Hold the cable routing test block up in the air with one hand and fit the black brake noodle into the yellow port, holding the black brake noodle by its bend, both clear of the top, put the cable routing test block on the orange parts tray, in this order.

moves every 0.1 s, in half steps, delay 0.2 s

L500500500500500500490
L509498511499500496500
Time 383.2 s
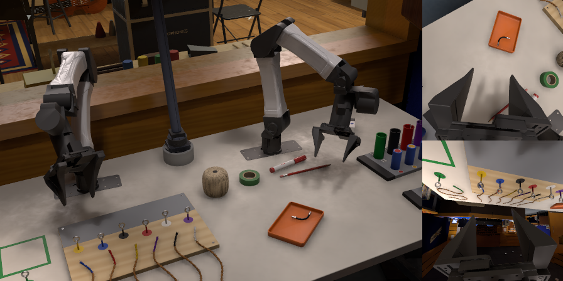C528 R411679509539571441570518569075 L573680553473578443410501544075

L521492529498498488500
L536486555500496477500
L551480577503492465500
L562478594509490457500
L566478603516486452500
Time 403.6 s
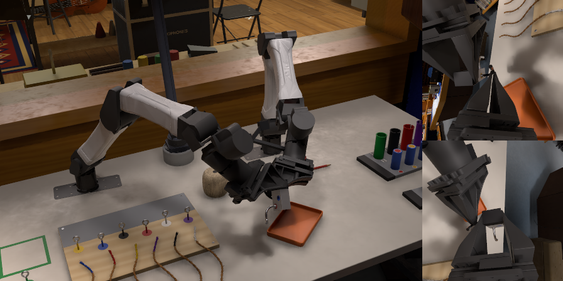C528 R534668503569572499554447435035 L527675507474548416481582553004

R496500524507496502500 L517464479485494497500
R503482513500496497500 L510480487490496497500
R508468504495498491500 L501494494497500500500
R512454493492500486500 L496506501503502500500
R513452494 L498508501
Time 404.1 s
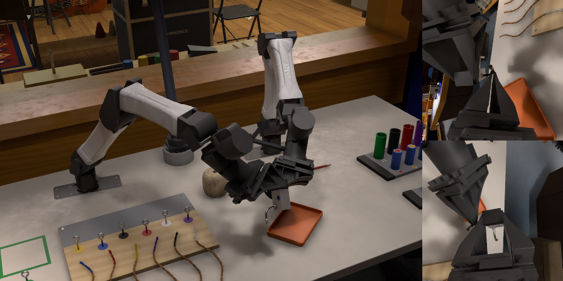C528 R533667502570571498553446435035 L526676507473549417482582554004

R513454497492498486500 L500508500503500500500
R512456498493498488500 L503504498
R511462504494498489500 L505500496500498500500
R510462500494498489500
R510464500
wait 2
L503502498500498500510
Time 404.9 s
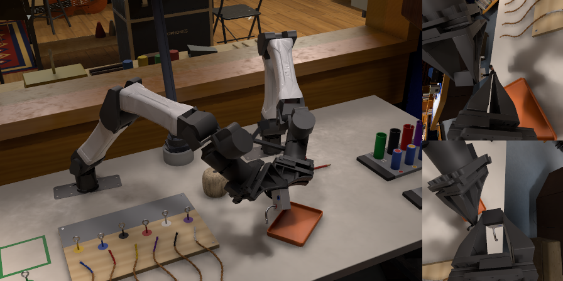C528 R534667502570571498553446435035 L527675507473548417481582554004

hold
L500502497
L500502497500500500500
hold
hold
hold
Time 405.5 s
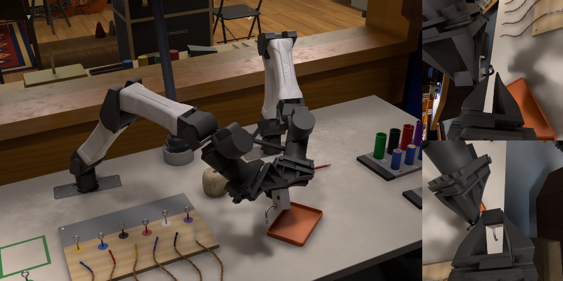C528 R534667502570571498553446435035 L527675507474549417481582554014

L513498510
R510466503493496491500 L528498526
R512470508485490491500 L544502549499500498500
R514476517475482494500 L553508567499502496500
R517484528462472500500 L559516581
R517492535451464503500 L561522587499502496500
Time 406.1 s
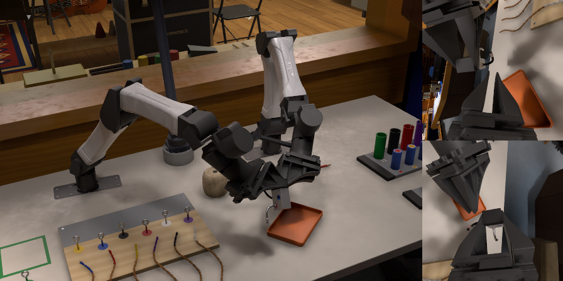C528 R534668503569572498556444439035 L533676513474548416482583553014

R517500538445458505500 L560526592499502496500
R519510536445456508500 L560528592499502496500
R519512534446454509500 L555526589500502497500
R518516529446454509500 L550524583500502497500
R517518525446454509500 L539518569499502498500
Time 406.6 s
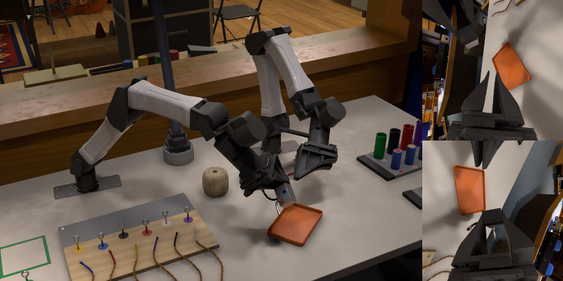C528 R536673512563577490576436485035 L549681534476549416486584552014

R519520524447454511500 L527512550499502498500
R521524519447452511500 L514506530
R521526517447452511500
R520524512447452511500
R520524509449454513500
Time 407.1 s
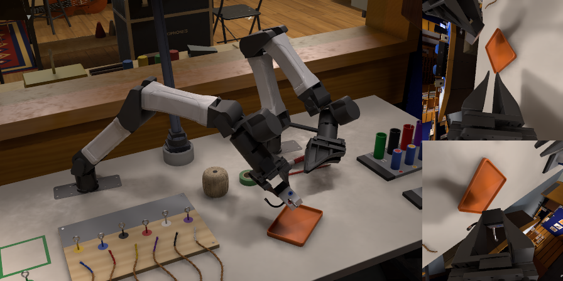C528 R537684519555581482579455541035 L557684546476549416488584553014

R520526509450454514500
R519526508454458513500
R519520505462464510500
R518510501471474505500
R519496498480486498500
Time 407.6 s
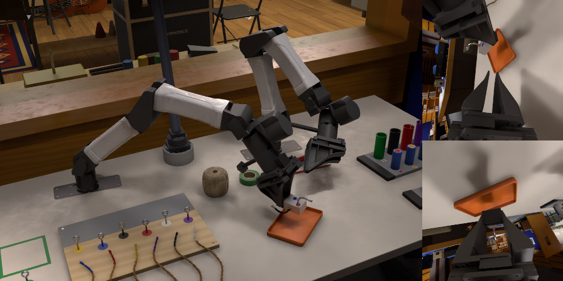C528 R538695523550581471560491580035 L557685546476549416488584553014

R516486495488494494500
hold
hold
R517498489497500492500
R520518484498498494500
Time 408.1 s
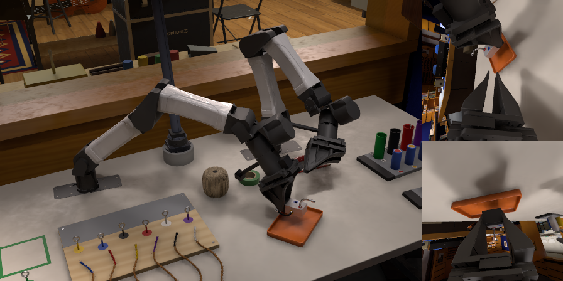C528 R538698523550581468552502585035 L557685546476549416488584553014

R520528487
R517526486
R513522487498500494500
R503530490
R495532494
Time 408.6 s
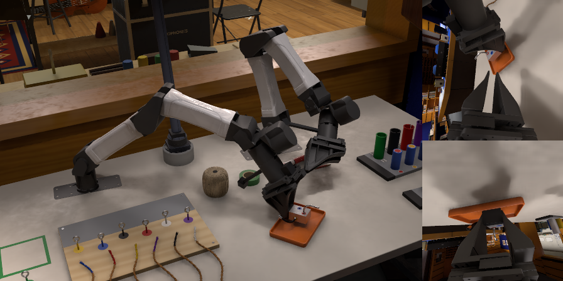C528 R541703521552579468551501586035 L557685546476549416488584553014

hold
hold
R496518501502500503521
R500504503500500500500
R499502498
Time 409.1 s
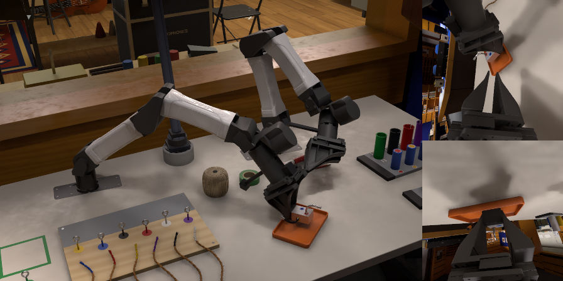C528 R542703521554578468551500586037 L557685546476549416488584553014

R498500497
R497486500
R497468502
R492448503
R488430504
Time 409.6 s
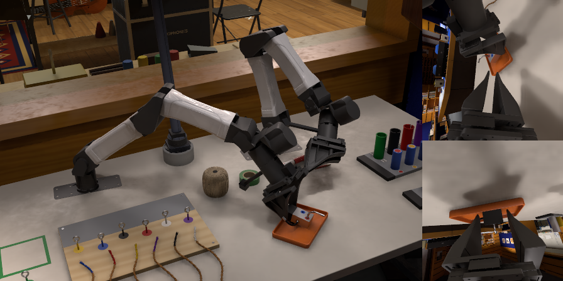C528 R542702521554578468551501586056 L557685546476549416488584553014

R489420506
R491420507
R492432506
R494448505
R495468504
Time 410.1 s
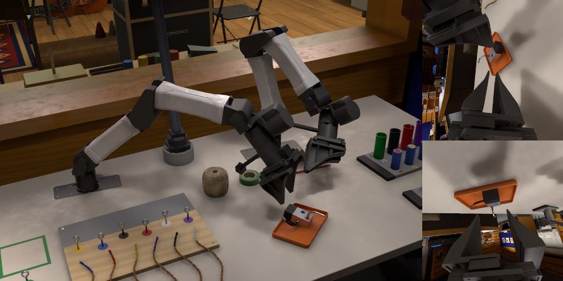C528 R539688522554578468551501586056 L557685546476549416488584553014

hold
hold
hold
R503512500500500500500
R506532498502500503500
R512554498504500505500
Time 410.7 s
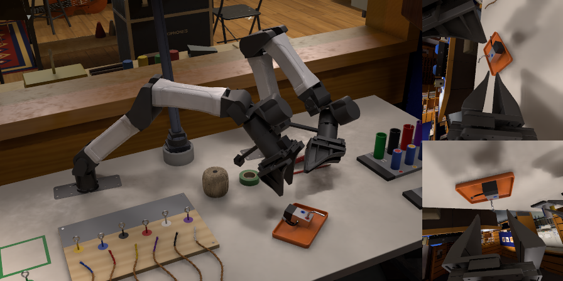C528 R538684523554578468551501586056 L557685546476549416488584553014

R513568494504500505500
R511572491504500505500
R508568491504500505500
R505558491
R502546493
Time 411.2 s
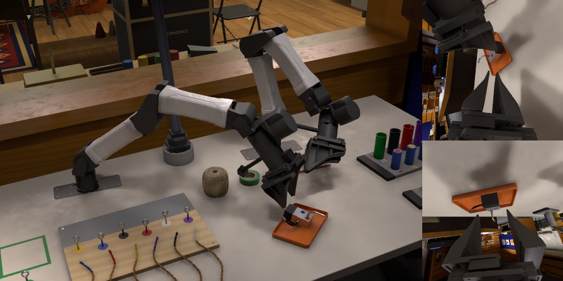C528 R541695521552580470551500586056 L557685546476549416488584553014

R502528496
hold
R500510497
hold
R500508497501498502460
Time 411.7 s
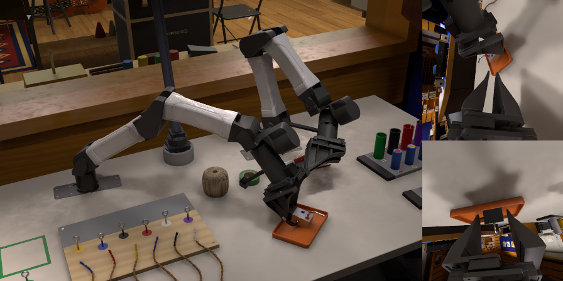C528 R542703521551581470551500586056 L557685546476549416488584553014

R500508497501498502460
R500508497500500500460
R499506498500500500465
hold
hold
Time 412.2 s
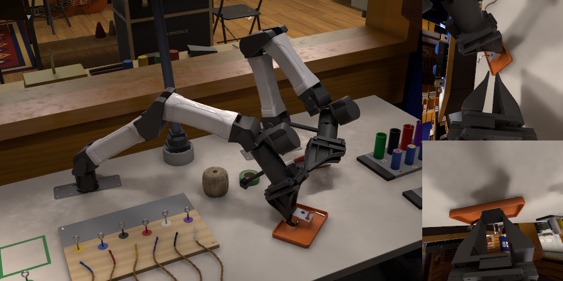C528 R542703520551581470550500586035 L557685546476549416488584553014

R503488500498504494500
R509470498494506487500
R509466493492504486500
R515462493490500485500
R521462491489500483500
R526464487492500483500
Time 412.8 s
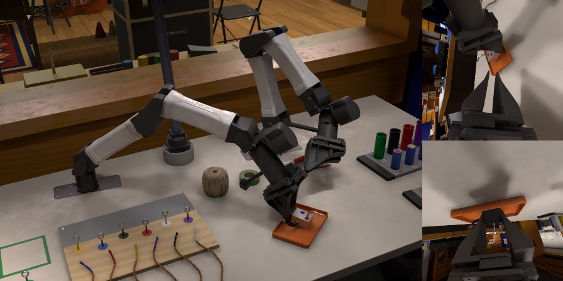C528 R542702520553578468552500585035 L557685546476549416488584553014

R529464485492500483500
R530464489
R527466489
hold
hold
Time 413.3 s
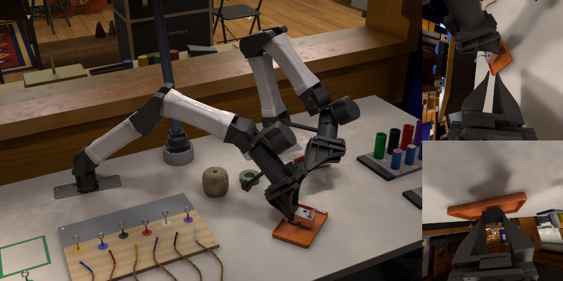C528 R544702519556575466552500585035 L557685546476549416488584553014

hold
R517484492496502488500
R518490491
R515494490496502488500
R518486494494502487500
R517486489493502485500
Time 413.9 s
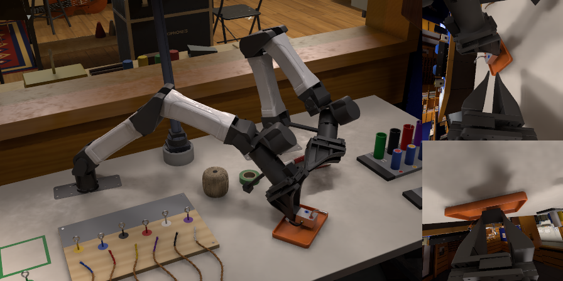C528 R544703519557574465552500585035 L557685546476549416488584553014

R513486490
R507492492497502492500
R503496495498502497500
R502494499499500498500
hold
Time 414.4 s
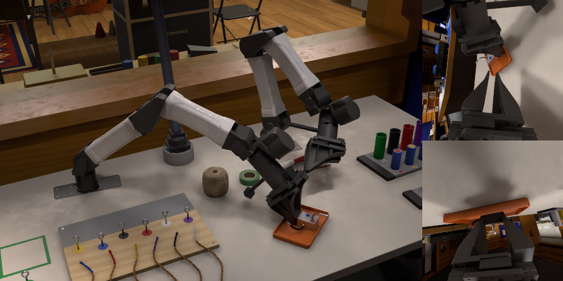C528 R546705518560571463553499585035 L557685546476549416488584553014

hold
R502498499500500500517
R500502500
hold
R499500498
R496490501
R494476502
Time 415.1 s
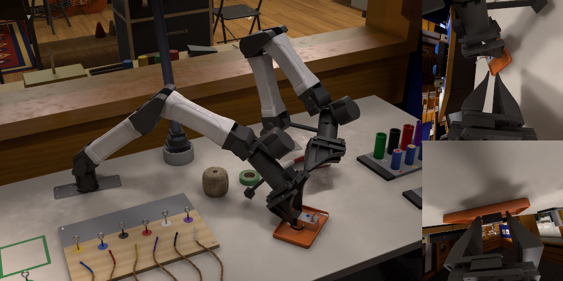C528 R546705518561571464552499585052 L557685546476549416488584553014

R491454505
R491436507
R491422507
R492420509
R492428509
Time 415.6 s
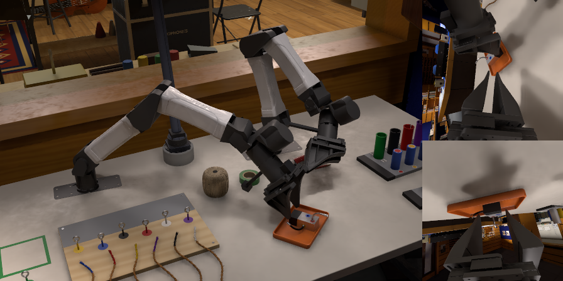C528 R544698519560572464552499585052 L557685546476549416488584553014

R493444508
R495466504
hold
R498488501
hold
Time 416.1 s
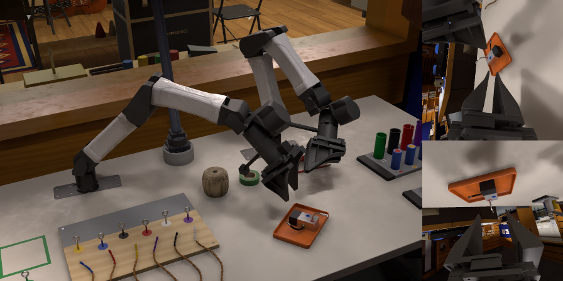C528 R542687521560571464552499585052 L557685546476549416488584553014

hold
hold
hold
hold
hold
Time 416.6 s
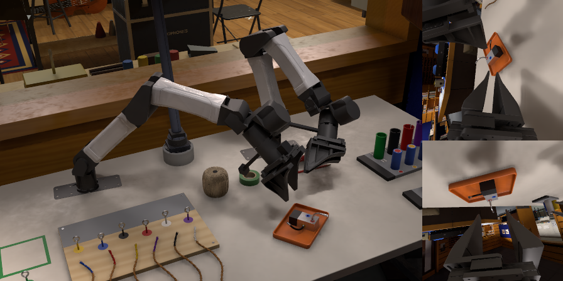C528 R542687521560571464552499585052 L557685546476549416488584553014

hold
hold
hold
hold
hold
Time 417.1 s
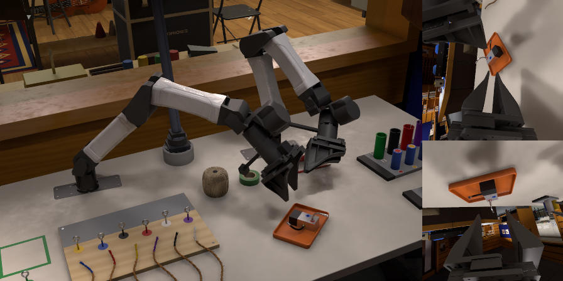C528 R542687521560571464552499585052 L557685546476549416488584553014

done
